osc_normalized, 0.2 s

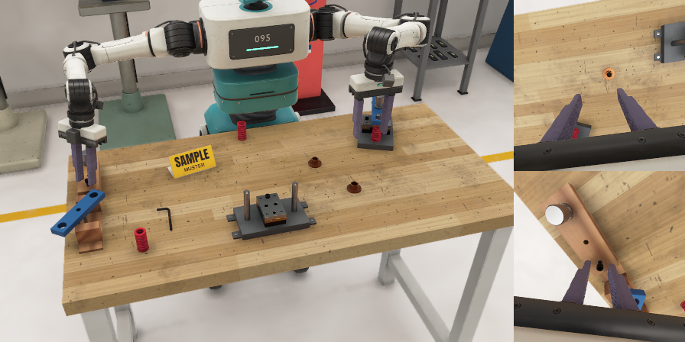R 356 -567 60, 16 -12 -98, 63 78 0, 33. L 510 210 188, 0 0 -100, 2 -100 0, 68. Base. Camera 1651 -368 976, -78 18 -59, 23 97 -1

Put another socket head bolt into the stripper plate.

[0.000, 0.000, 0.000, 0.000, 0.000, 0.000, 0.99, 0.000, 0.000, 0.000, 0.000, 0.000, 0.000, -0.06, 0.000, 0.000, 0.000]
